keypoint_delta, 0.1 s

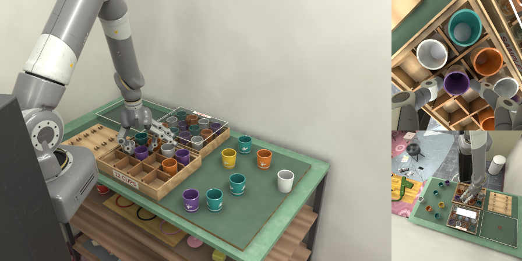R -239 748 1111, 1 100 0, 98 -1 21, 49, tips 0 -38 176, 30 126 156, 0 35 179, -30 126 155. Base. Camera 835, -2 52 85, 100 5 0

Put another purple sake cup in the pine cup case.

R500497500496499499504499501t500497500m500502500r500500500 B500500500
